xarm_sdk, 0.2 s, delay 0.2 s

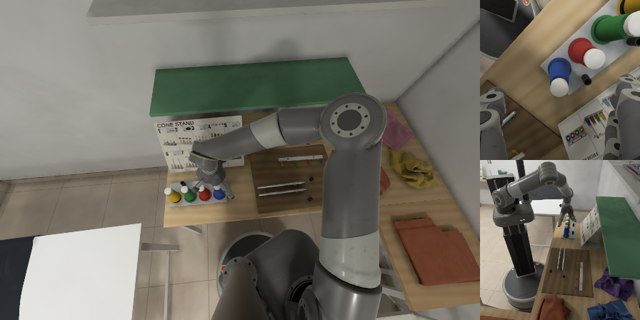R 18 497 188, 0 0 -100, -34 94 0, 152, tips 0 -91 177, 30 90 180, 0 86 179, -30 91 180. Base. Head 59 64. Camera -28 210 976, 23 37 -90, 86 -52 0
arm.set_servo_cartesian([17.6, 496.7, 187.7, -179.9, 0.0, -160.2])
arm.set_gripper_position(850)
arm.move_thumb(0.0, -90.7, 176.8)
arm.move_index(30.3, 90.3, 180.1)
arm.move_middle(0.0, 85.8, 179.4)
arm.move_ring(-30.3, 90.7, 179.9)
base.move(0.0, 0.0, 0.0)
head.move(58.9, 64.1)

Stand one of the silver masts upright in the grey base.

arm.set_servo_cartesian([20.2, 495.5, 187.5, -179.9, 0.0, -159.2])
arm.set_gripper_position(777)
arm.move_thumb(0.0, -80.8, 176.3)
arm.move_index(30.3, 78.8, 178.3)
arm.move_middle(0.0, 78.1, 178.4)
arm.move_ring(-30.3, 78.9, 178.3)
head.move(58.7, 64.1)
